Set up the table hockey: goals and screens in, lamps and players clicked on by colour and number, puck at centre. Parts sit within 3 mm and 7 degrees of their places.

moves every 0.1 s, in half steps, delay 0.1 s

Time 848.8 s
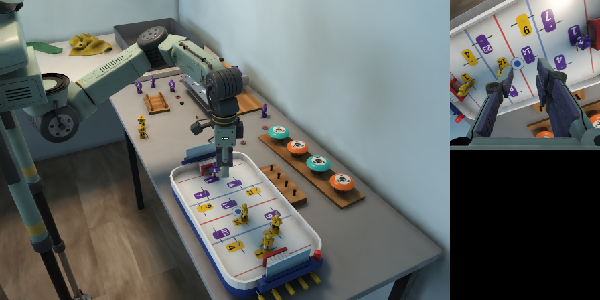C535 R496661465501600500496500600034e446606540

R437518595e423510582
R436520597e418514579
R436520597e411516573
R437520595
R434518596502498502500
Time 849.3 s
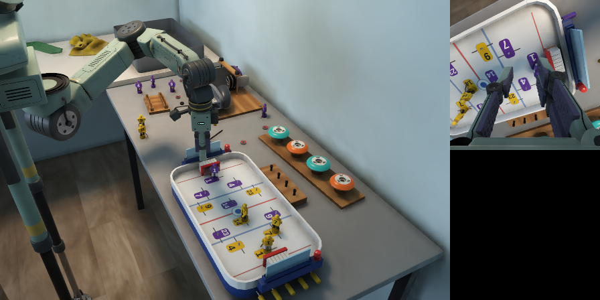C535 R480666489501600500496500600034e425609561

R437518595
R437518595e392522546
R437520595e385524541
R437518595e382526534
R437518595502498500500e382532526
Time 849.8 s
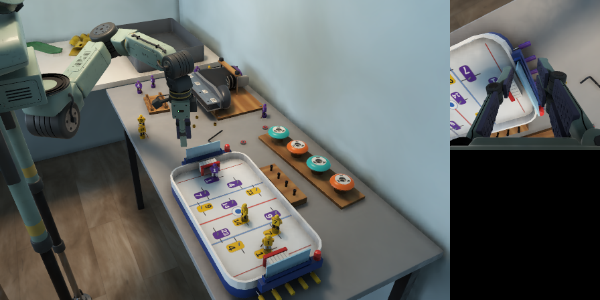C535 R462671516500600500495500600034e392617576

R437518595e382530516
R437518595e382532507
R437516593e390530497
R439516593e393530491
R437518595e397530484
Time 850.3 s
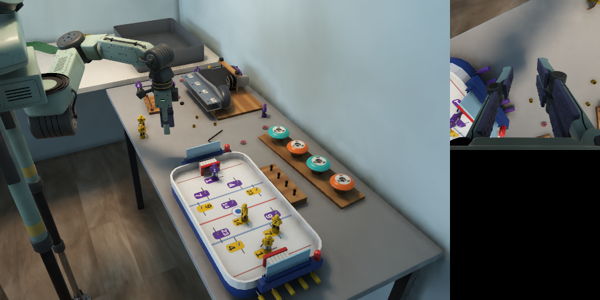C535 R448675538501600501494499600034e367624578

R438518591500498500500e407528478
R437518593e413526475
R437516595e422524471
R437516595502498502500e429518470
R440516591
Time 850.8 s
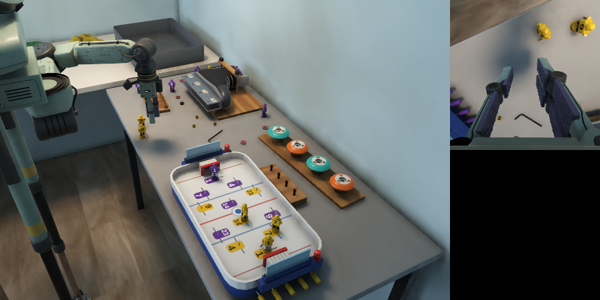C535 R430680565501600500493500600034e339633571

R445516584
R454514572
R466510554
R476506538e482500490
R488502518
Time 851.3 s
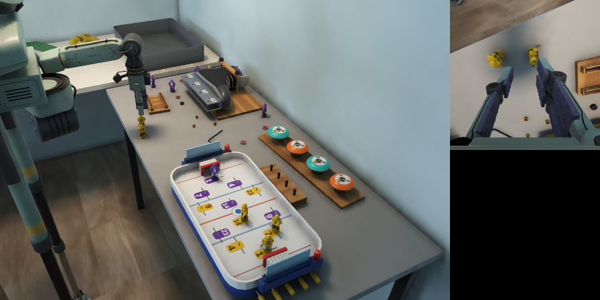C535 R418683583500600500492500600034e330637566

hold
hold
hold
R500518500500496500500
R500536500500494500500
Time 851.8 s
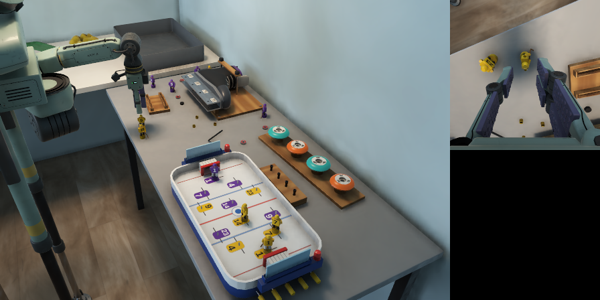C535 R417684585500600501492499600034e329636566

R500548500
R500548500500498500500
R500536500500498500500
R500522500
R500510500
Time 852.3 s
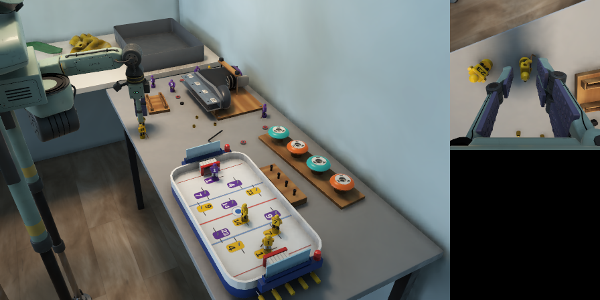C535 R417694585500600500489499599034e329643565

R500504500
hold
R500498500500500500466
R500500500
hold
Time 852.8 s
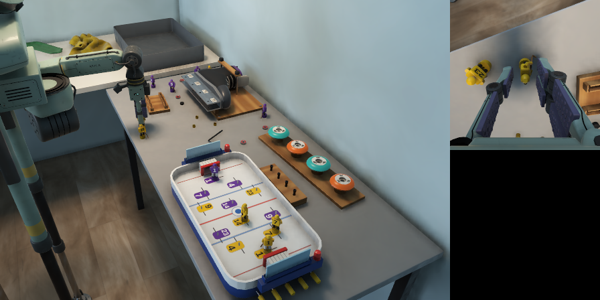C535 R417695585500600501489499599030e329643565

hold
hold
hold
hold
hold
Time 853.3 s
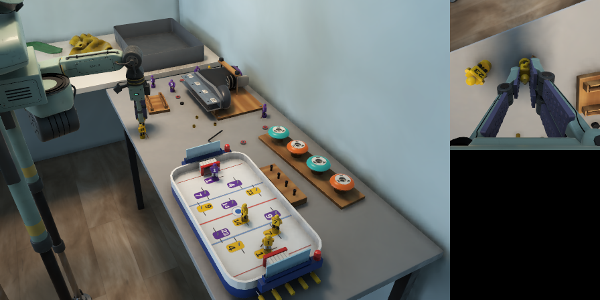C535 R417695585500600501489499599012e329643565

R500496500
R500478498e500482500
R503456497e502472502
R510432484e507462506
R518418465500498500500e514456509
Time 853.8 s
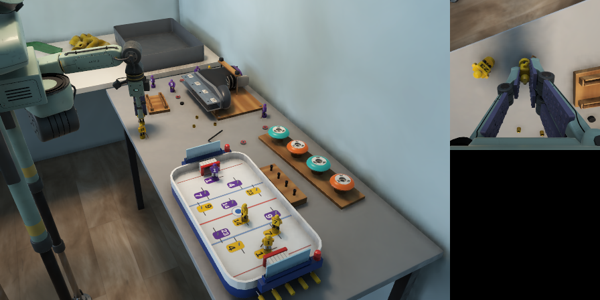C535 R417689584500600501489499599012e329640566

R531422441e521430509
R539440422498496500500e529420508
R549458406498496500500e540434513
R552472399498496500500e551460521
R555486397498496500500e560472525
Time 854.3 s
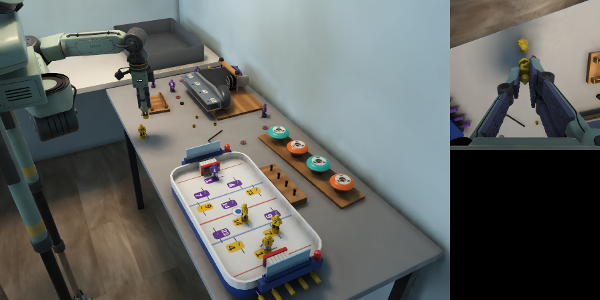C535 R426673566500600501486499599012e335624568

R555494397498496500500e568472525
R552498399498496500500e577472523
R555500397498496500500e587472523
R554500399498496500500e597484523
R555500397498496498500e608488519
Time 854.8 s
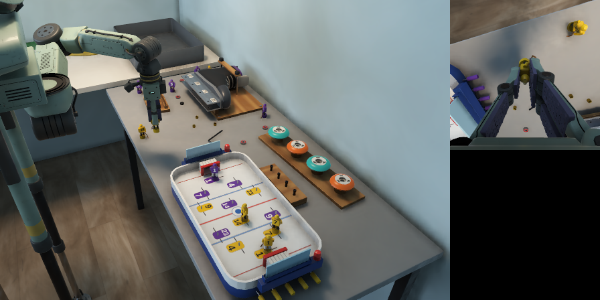C535 R440672540499600501482499598012e354616574

R553498397498496498500e612480510
R555498395498496500500e619468499
R555498397498496500500
R554498399498494500500e626484484
R555498397e630496477
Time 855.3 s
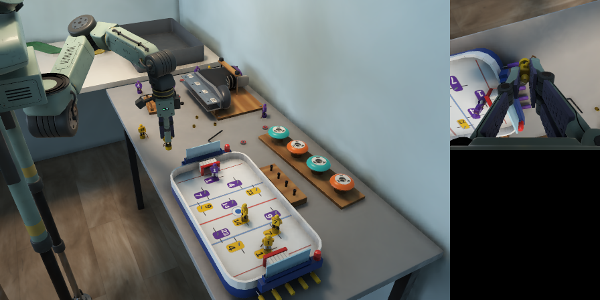C535 R455671510499600501478499598012e391608574

R554498399500496498500e635516472
R555498397500496498500e629512462
R553500397498496500500e620498448
R552500399498496500500e610490438
R555498397498496498500e612516434
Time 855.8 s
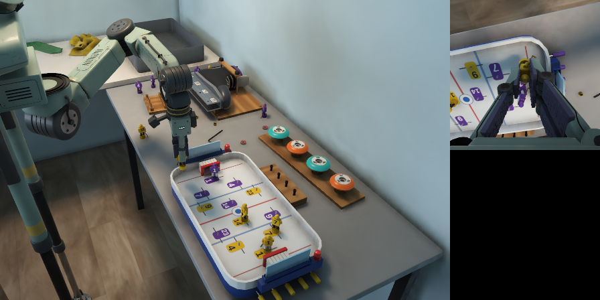C535 R467671487499600501475499597012e418609565

R554506399500496498500e605522430
R552516403498496498500
R541532421
R531544441498498498500
R519546467
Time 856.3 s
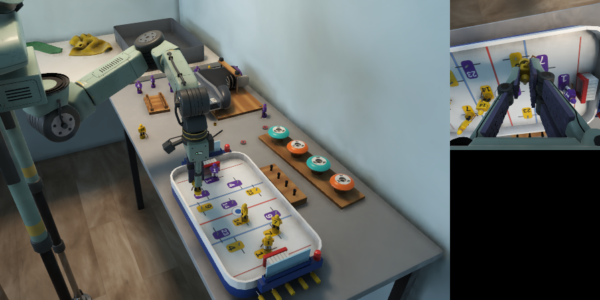C535 R480676462500600501472499596012e445613545

R509538488
R502520498500500500500
hold
hold
hold
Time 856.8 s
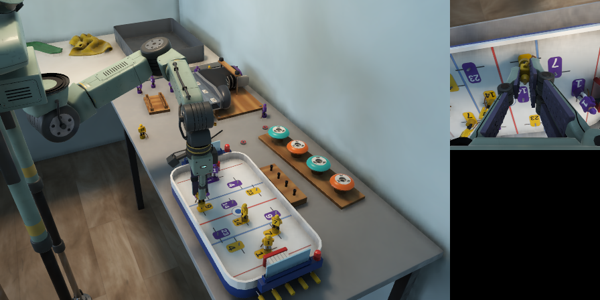C535 R481681460500600501472499596012e447616543

hold
hold
R500502502
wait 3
R500502500
R498506500
R498510500498500500500
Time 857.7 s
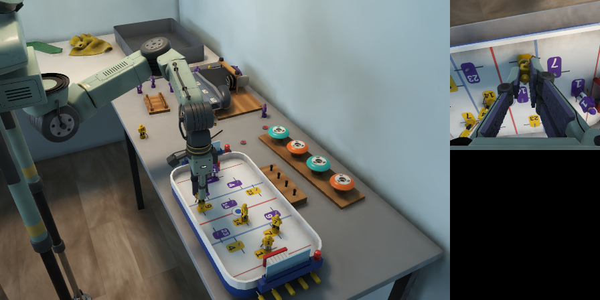C535 R481682460500600501472499596012e447616543

R498510500
R500510500
R500510500
R500510500e500498498
R500510500
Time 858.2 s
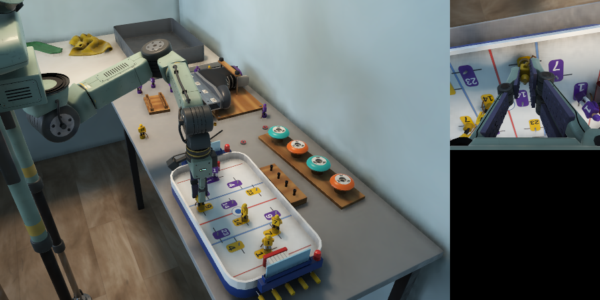C535 R481685460500600500472500596012e447618544

R500510500
R500512500
R500516500
R500520500
R500500500
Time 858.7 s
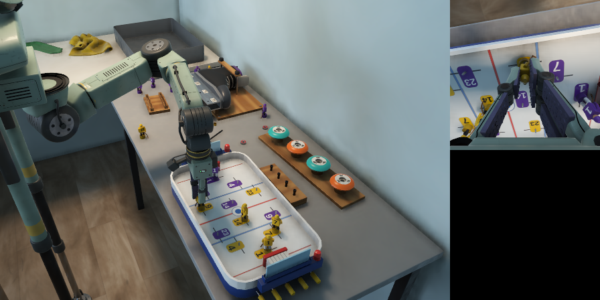C535 R481685460500600500472500596012e447618544

R500498500
hold
hold
hold
hold
R500498500500500500514
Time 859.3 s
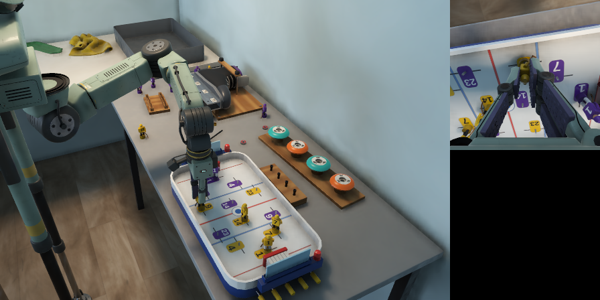C535 R481685460500600500472500596012e447618544

R500496500
hold
hold
R500498500
R500480500
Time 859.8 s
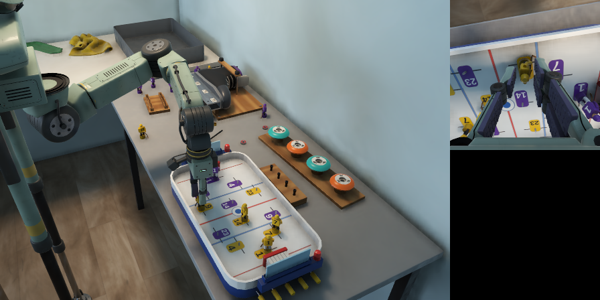C535 R481685460500600500472500596026e447618544

R498460502
R494440511
R484432527500498500508e469466522
R468444554500494500500e447470546
R454468580500490500500e426484568
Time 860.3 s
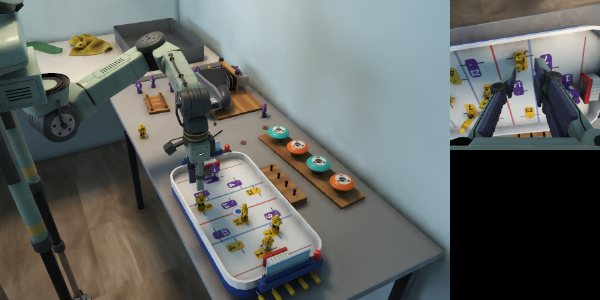C535 R477671465500600500470500595029e441611548

R444494598500486502500e411502581
R443510602500486502500e403512579
R441516602500486502500e396518574
R442518600502486500500e389520568
R442518600502486500500e385524557
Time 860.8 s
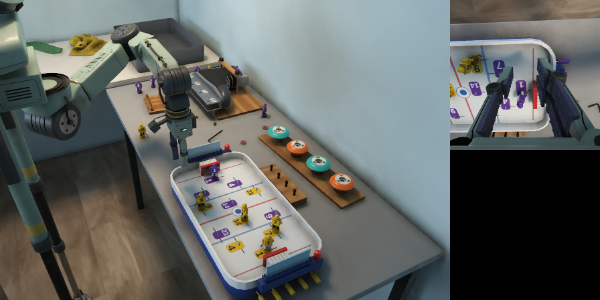C535 R465672489500600499460501592034e421613565

R441520602502484502500e376526553
R444518598500486502500e375528541
R444518598500486500500e371530530
R441518602502486500500e365532520
R441516602502486502500e367532510
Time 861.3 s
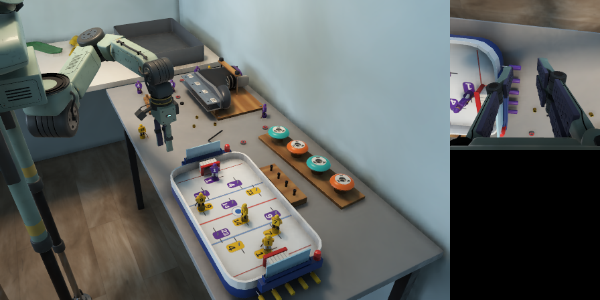C535 R450676515501600499448501585034e388620578

R444516600502486502500e371532499
R442518600500484502500e374530487
R442518600502484500500e382530479
R443518602502486500500e389528472
R443518602502486500500e401526466
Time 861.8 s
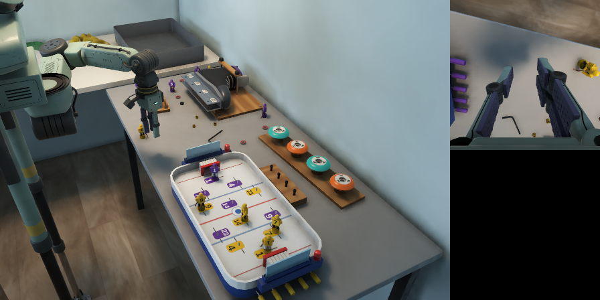C535 R435681541501600499437501578034e355629576

R444518600502486500500e411522465
R448514589502488500500e429518466
R455512578502492502500e449512473
R467510560500494502500e465510482
R479508541
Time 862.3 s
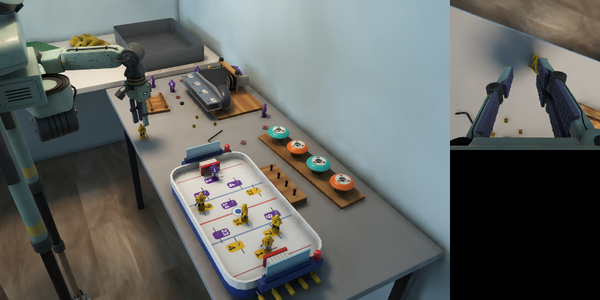C535 R422685564500600499430501571034e333635568

R490504520
R497502505502500500500
hold
hold
hold
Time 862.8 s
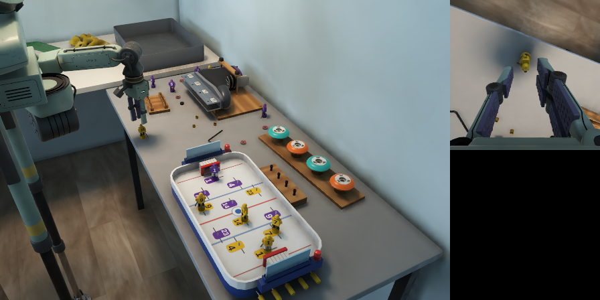C535 R420685568500600500429500571034e330636566

R500500500
R500506500
R498520500
R498534500500498500500
R498540500
R500536500
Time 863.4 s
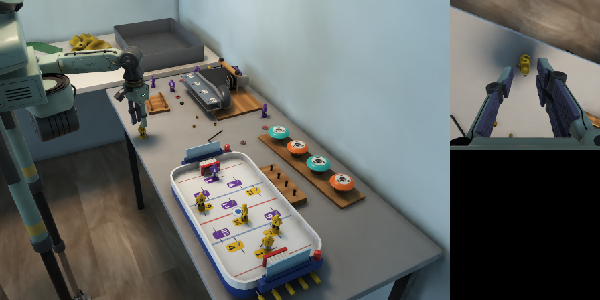C535 R419691568500600500429500570034e329640566

R500526500
R500514500
R500506500
hold
hold
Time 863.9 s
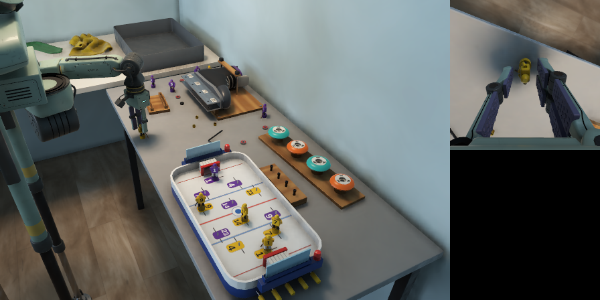C535 R419695568500600500429500570034e329642566

R500500500500500500466
hold
hold
hold
hold
hold
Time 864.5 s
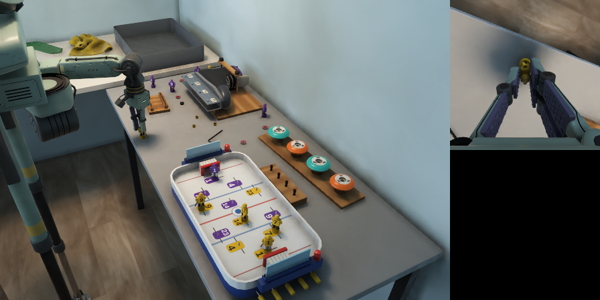C535 R419695568500600500429500570013e329642566

hold
hold
hold
hold
R500490500
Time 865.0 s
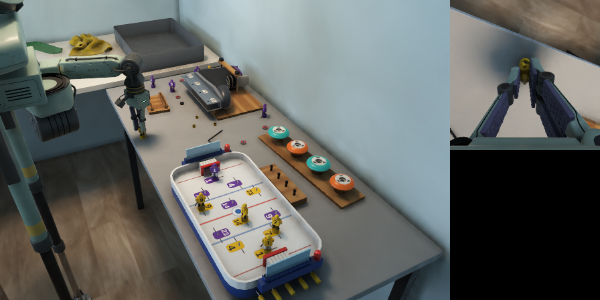C535 R419695568500600500429500570012e329642566

R500470500
R505444497e507464506
R515418489500498500500e516446510
R530404476500496500500
R548410459500494500500
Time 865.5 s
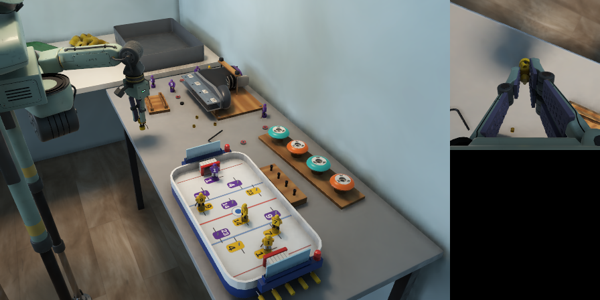C535 R422679565500600500427500569012e333632568

R565426446500492500500
R577446435500492500500e589442531
R583464430498492500500
R587478427498492500500
R590488425498492500500
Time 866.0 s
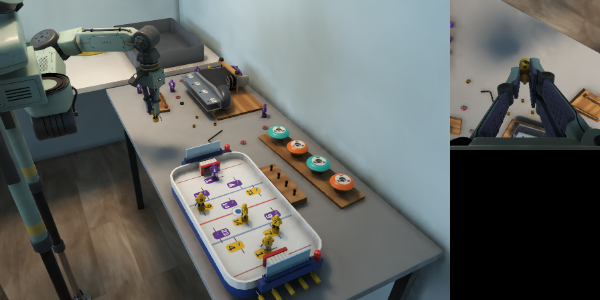C535 R439666551500600500423500564012e351621574

R590492423500492500500e616462511
R588494423500492498500e614464502
R588494425500492498500e614468494
R590496425498492498500e616474486
R590496425498492498500e613478479
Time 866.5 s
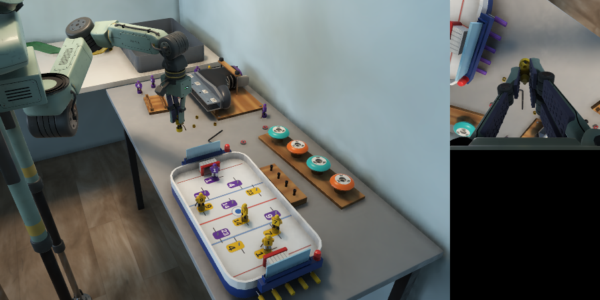C535 R462664531499600500419499558012e381611576

R590494425500492498500e613480471
R587494427500492498500
R590494425500490498500e614514465
R590496425498490498500e613522461
R590496423498492500500
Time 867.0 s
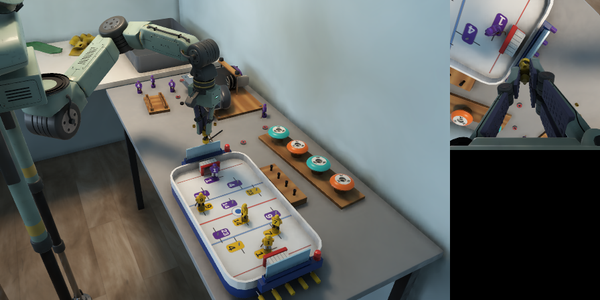C535 R485663511500600500414500551012e411608568

R587496427500492498500
R590500425500492498500
R589508427500492498500e585500428
R589520427500492498500e581508425
R585536430500492498500e575518426
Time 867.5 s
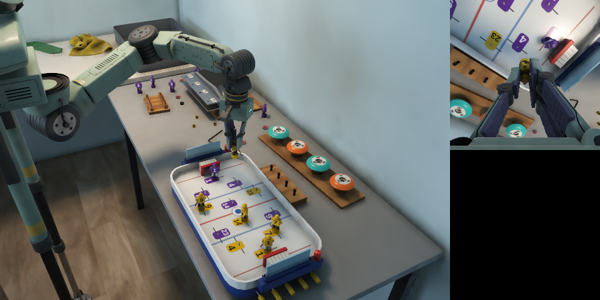C535 R510664489499600500410499544012e442610547

R572554442500494498500
R552568460500496498500
R531568478
R516556493498498498500
R504534499
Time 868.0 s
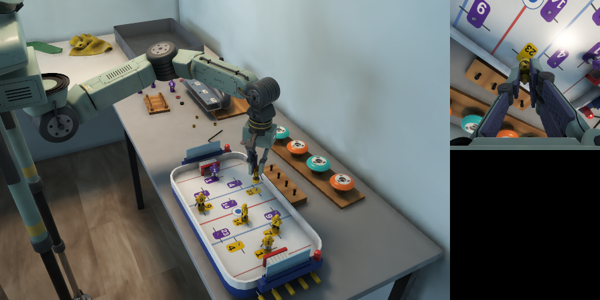C535 R522678479499600500409499541012e453619537

R500516502
hold
hold
hold
R500504500
R502508500e500496498
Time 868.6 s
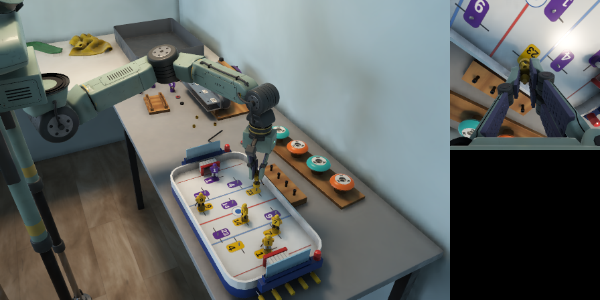C535 R522680480500600500409500541012e452620537

R502510500
R500510502
R500512500
R500512500
R500512500
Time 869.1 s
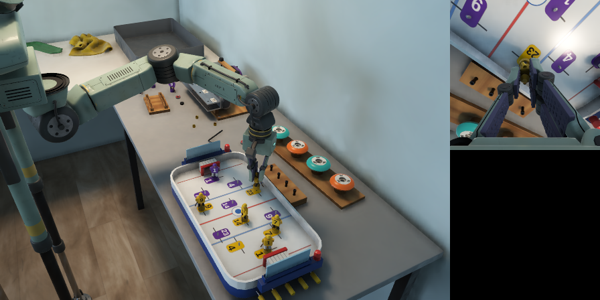C535 R522683480500600500409500541012e453620537

R500510500
R500512500
R500512500
R500516500
R500518502
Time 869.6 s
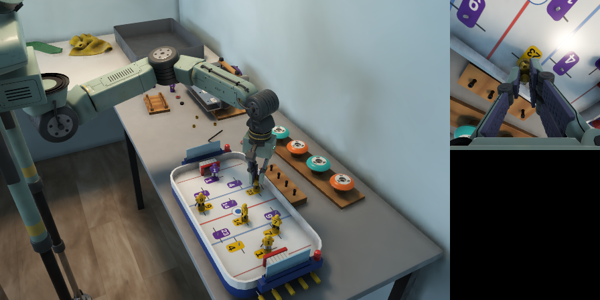C535 R522685480500600500409500541012e453622538

R500522500
R502502500500500500500
R502500500
hold
hold
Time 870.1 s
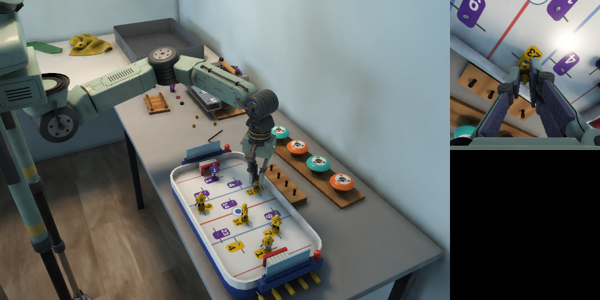C535 R522685480501600499409501541012e452622538

hold
hold
R500498500502500500514
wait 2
R500498500
hold
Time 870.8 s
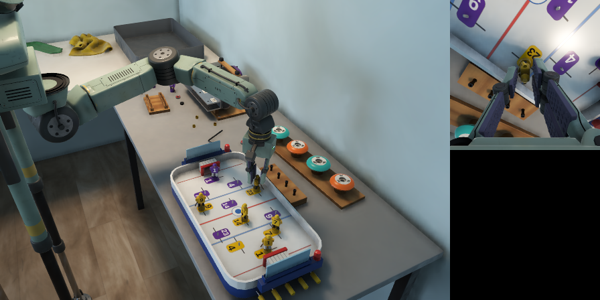C535 R522685480500600500409500541026e453621538

R500486500
R500470500500500500508
R499450506
R499436512500496500500e492468500
R498444536500492502500e483468513
